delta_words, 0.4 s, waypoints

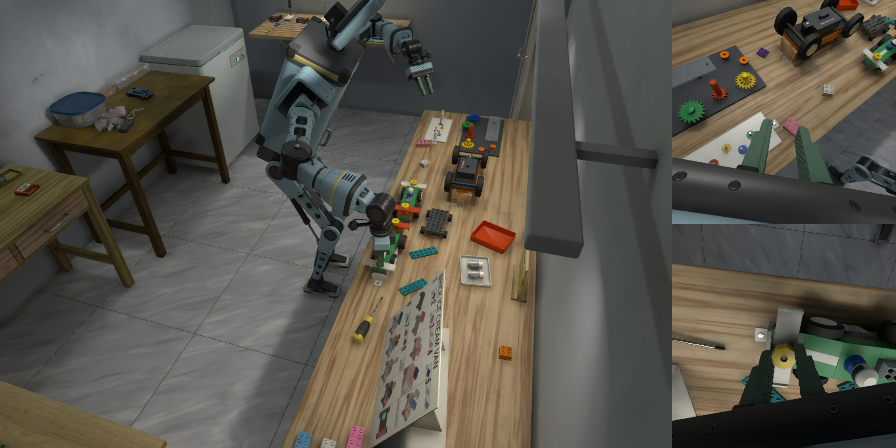R 94 1054 1071, 1 100 0, -1 0 100, 24. L 363 908 1964, 30 72 -63, -91 1 -42, 27. Base. Camera 1127, -3 64 77, 100 4 0

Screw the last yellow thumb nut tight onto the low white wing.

R down 1 away 1 cw 14 open 15 L right 0 tipaway 0 B500500500
